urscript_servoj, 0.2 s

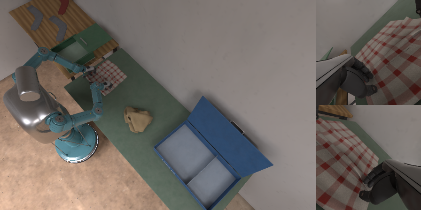R joints 60 12 -80 75 19 -66 71, 564 -28 25, 3 0 -100, 100 1 3, 20, tips 15 29 124, 21 64 126, 4 64 125. L joints 81 37 -112 90 29 -48 88, 557 199 25, 3 0 -100, -100 -1 -3, 19, tips 15 -30 125, 21 -64 125, 4 -65 125. Torso joints 341. Base. Camera 177 -1002 1827, 31 26 -91, 72 -70 4
servoj([1.0443, 0.2060, -1.3901, 1.3005, 0.3291, -1.1573, 1.2415]) # right
rq_move(202) # right
set_thumb([0.015, 0.029, 0.124]) # right
set_index([0.021, 0.064, 0.126]) # right
set_middle([0.004, 0.064, 0.125]) # right
servoj([1.4062, 0.6472, -1.9510, 1.5705, 0.5128, -0.8444, 1.5443]) # left
rq_move(203) # left
set_thumb([0.015, -0.030, 0.125]) # left
set_index([0.021, -0.064, 0.125]) # left
set_middle([0.004, -0.065, 0.125]) # left
set_torso([0.341])
set_base([0.000, 0.000, 0.0000])

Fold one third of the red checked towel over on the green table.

servoj([1.0381, 0.2017, -1.3918, 1.2873, 0.3228, -1.1461, 1.2427]) # right
set_thumb([0.015, 0.030, 0.125]) # right
set_index([0.021, 0.065, 0.125]) # right
servoj([1.3960, 0.6427, -1.9498, 1.5596, 0.5047, -0.8385, 1.5476]) # left
set_index([0.021, -0.065, 0.126]) # left
set_middle([0.004, -0.064, 0.126]) # left
